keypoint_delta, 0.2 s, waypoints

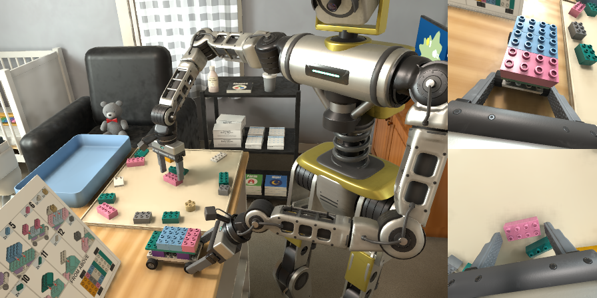R -214 641 1058, 0 100 0, -76 0 66, 76. L -106 664 694, -75 64 13, 18 0 98, 89. Base. Camera 686, -3 47 88, 100 6 0

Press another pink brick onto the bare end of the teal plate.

R500517500500500500500500500 L499502500498500481505500519 B500500500
